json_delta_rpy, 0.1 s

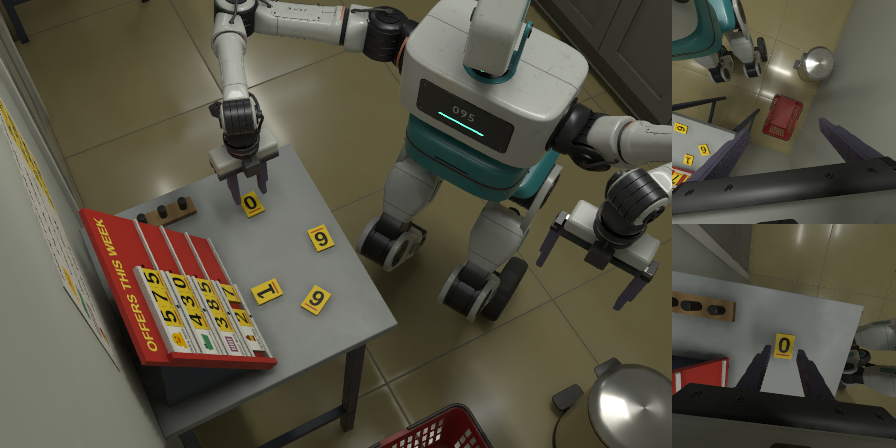R 434 -320 56, 0 0 -100, -89 46 0, 48. L 376 339 311, 0 0 -100, 0 100 0, 128. Camera 1073 293 1464, -42 -26 -87, -56 83 2

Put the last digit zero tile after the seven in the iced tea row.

{"right": {"position": {"x": -0.1, "y": -0.2, "z": -7.1}}}
